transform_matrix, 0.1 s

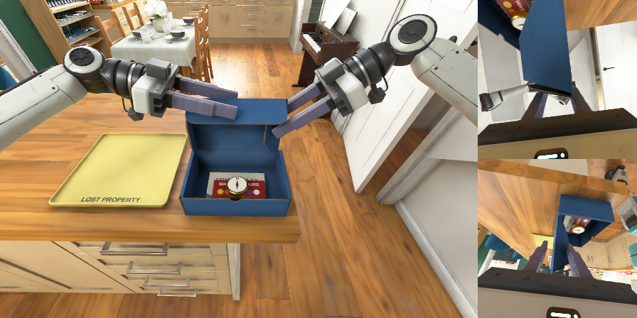R 529 -89 164, 0 76 -65, -100 1 0, 50. L 513 16 223, -1 -97 -25, 100 -1 0, 50. Base. Head 0 45. Camera 151 0 427, 71 0 -71, 0 -100 0
right matrix: -0.005 -1.000 0.005 0.529 -0.646 0.007 0.763 -0.089 -0.763 0.001 -0.646 0.164; gripper: 0.050
left matrix: -0.002 1.000 -0.009 0.513 0.251 -0.008 -0.968 0.016 -0.968 -0.004 -0.251 0.223; gripper: 0.050
base: 0.000 0.000 0.000
head: 0.000 0.786

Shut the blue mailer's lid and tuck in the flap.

right matrix: -0.003 -1.000 0.006 0.519 -0.646 0.007 0.764 -0.113 -0.764 -0.001 -0.646 0.164
left matrix: 0.000 1.000 -0.010 0.514 0.260 -0.009 -0.965 0.017 -0.966 -0.002 -0.260 0.219
